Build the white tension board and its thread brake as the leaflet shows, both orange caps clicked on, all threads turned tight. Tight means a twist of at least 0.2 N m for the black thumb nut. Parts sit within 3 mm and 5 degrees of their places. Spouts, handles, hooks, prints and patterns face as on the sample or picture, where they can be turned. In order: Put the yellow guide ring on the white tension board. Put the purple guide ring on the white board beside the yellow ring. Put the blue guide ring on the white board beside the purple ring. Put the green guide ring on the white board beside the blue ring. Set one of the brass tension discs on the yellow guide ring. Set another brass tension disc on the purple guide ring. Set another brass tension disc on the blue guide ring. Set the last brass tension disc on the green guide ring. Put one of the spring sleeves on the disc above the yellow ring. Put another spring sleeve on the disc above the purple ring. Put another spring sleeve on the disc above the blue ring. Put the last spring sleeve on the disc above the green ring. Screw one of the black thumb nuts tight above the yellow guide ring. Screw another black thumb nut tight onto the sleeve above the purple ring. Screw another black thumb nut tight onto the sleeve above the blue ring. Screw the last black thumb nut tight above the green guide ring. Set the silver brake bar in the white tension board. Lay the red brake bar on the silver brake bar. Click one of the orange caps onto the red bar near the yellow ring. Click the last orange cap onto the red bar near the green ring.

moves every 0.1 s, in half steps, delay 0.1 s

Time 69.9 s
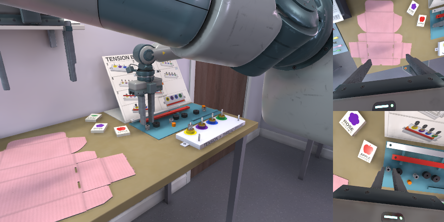C520 R486587449500600500573500568029e564511481 L432529374500600500580500560128e442474290

hold
R503510499
R503520499
R503530499
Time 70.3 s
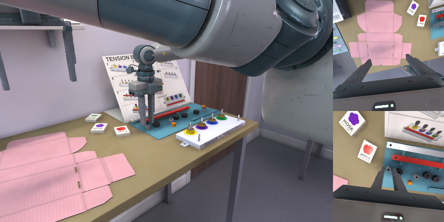C520 R486589449500600500573500568029e564512481 L432529374500600500580500560128e442474290

R503530499
R503520499
R503510499
hold
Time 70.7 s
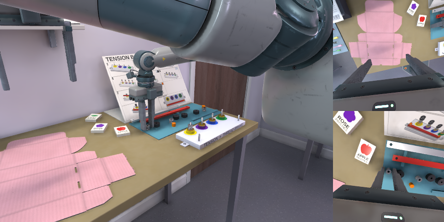C520 R486593449500600500573500568029e564514480 L432529374500600500580500560128e442474290

R503500499500500500471
hold
hold
hold
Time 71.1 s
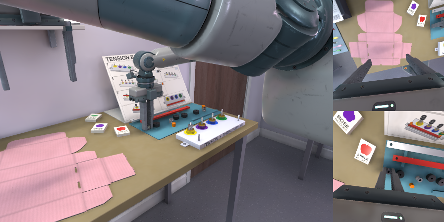C520 R486593449500600500573500568017e564515480 L432529374500600500580500560128e442474290

R503496499
R503482499
R506462500
R517430500500504500500
R537406499500508500500
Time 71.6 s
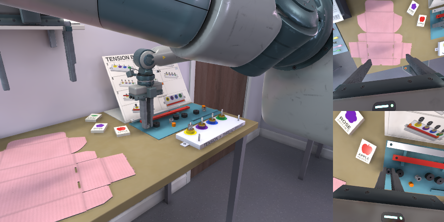C520 R486589449500600500573500568017e565512481 L432529374500600500580500560128e442474290

R572406496500512500500
R608424497500514500500
R635454494498514499500
R648474495498514499500
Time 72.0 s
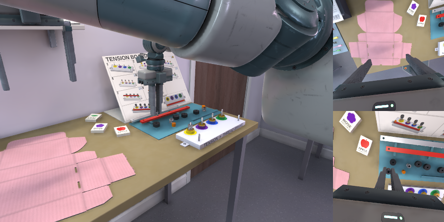C520 R500575448499600501578500563017e575504490 L432529374500600500580500560128e442474290

R653490493499514497500
R653498493499514497500
R649506491499514497500
R640510492499514497500
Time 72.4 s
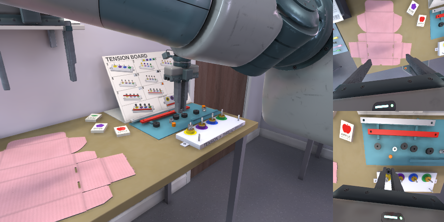C520 R524574447499600501583501556017e592504499 L432529374500600500580500560128e442474290

R612516494499514497500
R579516496499514497500
R544514498e527506508
hold
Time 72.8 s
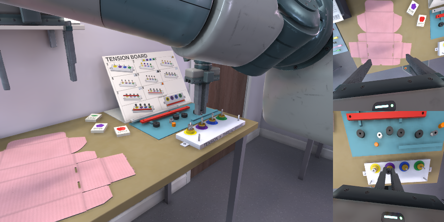C520 R539577447500600500587500550017e603506503 L432529374500600500580500560128e442475290

hold
hold
hold
R503504499500500500509
R503510497
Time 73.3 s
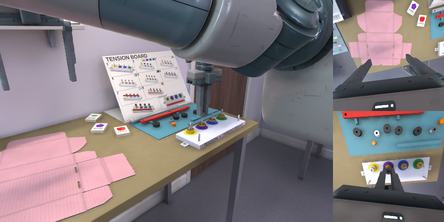C520 R540577447500600500587500549017e603506503 L432529374500600500580500560128e442475290

R501518496
R503522499500500500509
R503526499
R504526500
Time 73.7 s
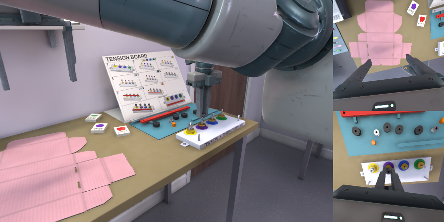C520 R540580446500600500587500549018e603508503 L432529374500600500580500560128e442475290

R503530499
R502530501
R503524499
hold
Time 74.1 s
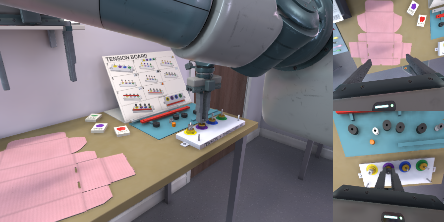C520 R540585446501600500587499549018e603512502 L432529374500600500580500560128e442475290

R503504499501500503509
hold
hold
hold
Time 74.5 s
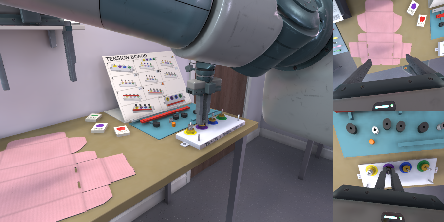C520 R540586446500600500587500549018e603512502 L432529374500600500580500560128e442475290

hold
hold
R502498501500500500512
hold
hold
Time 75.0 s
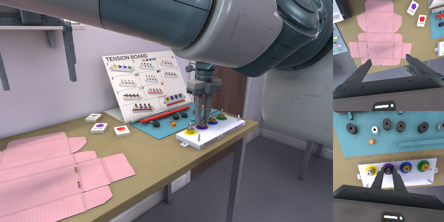C520 R540586446500600500587500549030e603512502 L432529374500600500580500560128e442475290

R503498499
R503490499500502500500
R503478499500508500500
R492456505500512500500
R474436518500514500500
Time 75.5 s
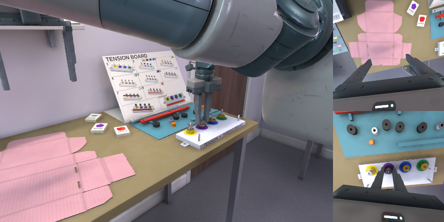C520 R540584446500600500589500546030e603511503 L432529374500600500580500560128e442475290

R447434537500514500500
R417448558500514500500
R398474570500514500500
R389496577500514500500
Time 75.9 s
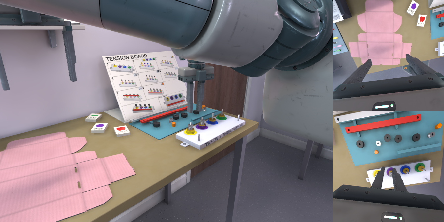C520 R528575454501600500592499539030e598505502 L432529374500600500580500560128e442475290

R395524573499514502500
R412554562499514502500
R437568546501514503500
R464566527501514503500
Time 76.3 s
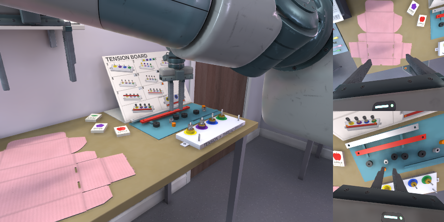C520 R512581465501600499595499532030e590509498 L432529374500600500580500560128e442475290

R487548512
R497526503501506503500
hold
R503502499502502501500
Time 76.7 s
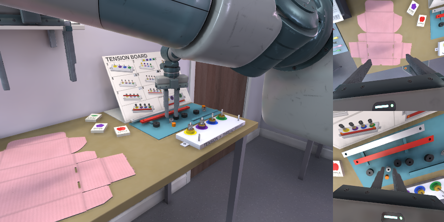C520 R510587467500600499596500527030e590512497 L432529374500600500580500560128e442475290

hold
hold
R503508499
R503518499
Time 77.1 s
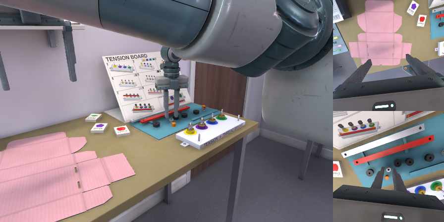C520 R510588466500600500596500527030e589512497 L432529374500600500580500560128e442475290

R503528499
R503530499
R503522499
hold
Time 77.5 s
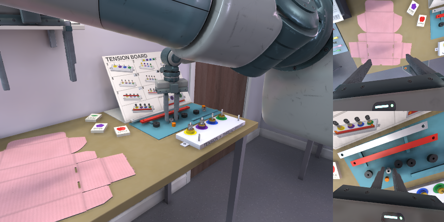C520 R510593466500600500596500527030e589515497 L432529374500600500580500560128e442475290

hold
R503498499500500500470
hold
hold
